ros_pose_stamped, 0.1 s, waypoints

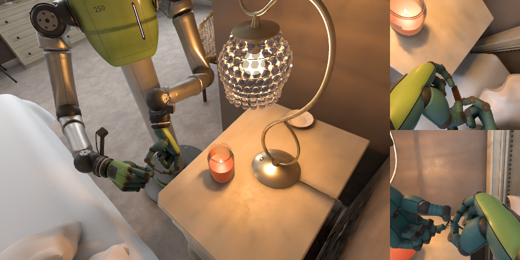R 593 -54 909, 17 83 -54, 82 18 54, 0, tips 19 40 106, 19 54 108, 6 43 70, -10 41 62, -21 39 57. L 588 -45 907, 57 -73 -37, -29 -60 75, 19, tips 18 -23 107, 18 -69 109, 6 -45 63, -10 -43 56, -22 -42 51. Camera 1012 19 1465, -69 13 -71, 33 93 -15
right_pose: {position: {x: 0.5932, y: -0.0536, z: 0.9090}, orientation: {x: -0.450, y: -0.752, z: -0.454, w: 0.160}}
right_gripper: {position: 0.0000}
right_thumb: {thumb_x: 0.0185, thumb_y: 0.0400, thumb_z: 0.1062}
right_index: {index_x: 0.0195, index_y: 0.0536, index_z: 0.1077}
right_middle: {middle_x: 0.0063, middle_y: 0.0433, middle_z: 0.0703}
right_ring: {ring_x: -0.0096, ring_y: 0.0409, ring_z: 0.0624}
right_little: {little_x: -0.0212, little_y: 0.0393, little_z: 0.0569}
left_pose: {position: {x: 0.5877, y: -0.0445, z: 0.9071}, orientation: {x: 0.829, y: 0.009, z: 0.338, w: 0.446}}
left_gripper: {position: 0.0188}
left_thumb: {thumb_x: 0.0180, thumb_y: -0.0229, thumb_z: 0.1071}
left_index: {index_x: 0.0178, index_y: -0.0687, index_z: 0.1085}
left_middle: {middle_x: 0.0063, middle_y: -0.0447, middle_z: 0.0629}
left_ring: {ring_x: -0.0100, ring_y: -0.0429, ring_z: 0.0556}
left_little: {little_x: -0.0219, little_y: -0.0417, little_z: 0.0509}

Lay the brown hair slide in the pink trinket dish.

right_pose: {position: {x: 0.5924, y: -0.0530, z: 0.9099}, orientation: {x: -0.433, y: -0.744, z: -0.469, w: 0.195}}
right_gripper: {position: 0.0004}
right_thumb: {thumb_x: 0.0198, thumb_y: 0.0429, thumb_z: 0.1046}
right_index: {index_x: 0.0200, index_y: 0.0501, index_z: 0.1055}
right_middle: {middle_x: 0.0062, middle_y: 0.0433, middle_z: 0.0711}
right_ring: {ring_x: -0.0097, ring_y: 0.0402, ring_z: 0.0631}
right_little: {little_x: -0.0209, little_y: 0.0393, little_z: 0.0568}
left_pose: {position: {x: 0.5886, y: -0.0456, z: 0.9072}, orientation: {x: 0.809, y: -0.010, z: 0.340, w: 0.480}}
left_gripper: {position: 0.0036}
left_thumb: {thumb_x: 0.0191, thumb_y: -0.0379, thumb_z: 0.1011}
left_index: {index_x: 0.0201, index_y: -0.0533, index_z: 0.1008}
left_ring: {ring_x: -0.0102, ring_y: -0.0432, ring_z: 0.0554}
left_little: {little_x: -0.0211, little_y: -0.0408, little_z: 0.0516}
